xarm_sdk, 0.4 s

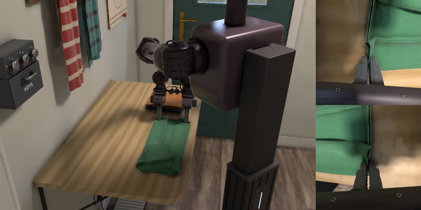R 380 -82 15, -18 18 -97, 69 -67 -26, 3. L 482 17 16, -18 18 -97, -69 67 26, 3. Base. Camera -705 830 861, 73 -50 -47, -56 -83 0
right.set_servo_cartesian([379.6, -81.8, 15.1, -165.0, -0.1, 45.7])
right.set_gripper_position(26)
left.set_servo_cartesian([481.9, 17.3, 15.6, 165.0, 0.0, -134.3])
left.set_gripper_position(26)
base.move(0.0, 0.0, 0.0)

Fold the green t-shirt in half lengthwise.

right.set_servo_cartesian([377.9, -80.6, 21.7, -166.1, 0.2, 45.7])
right.set_gripper_position(11)
left.set_servo_cartesian([480.6, 19.4, 21.9, 166.0, 0.2, -134.3])
left.set_gripper_position(19)
base.move(0.1, -0.1, 0.0)
